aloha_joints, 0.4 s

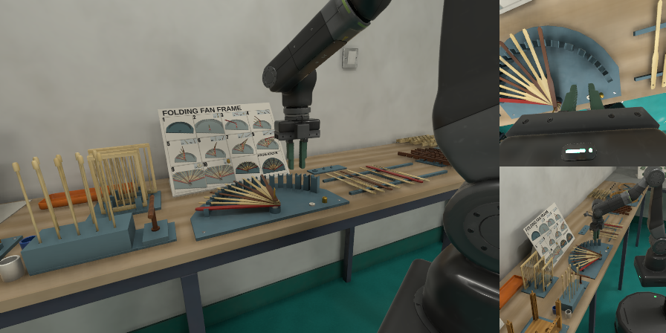R joints 4 20 97 0 62 29, 455 -96 92, 1 0 -100, -56 -83 -1, 21. Torso joints 334. Base. Camera 97 425 266, 70 -67 -27, -70 -71 -6
[0.078, 0.354, 1.698, 0.002, 1.079, 0.515, 0.19, 0.334, 0.000, 0.000, 0.000]

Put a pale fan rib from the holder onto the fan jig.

[0.308, 0.335, 1.731, -0.003, 1.070, 0.205, 0.19, 0.334, 0.000, 0.000, 0.000]
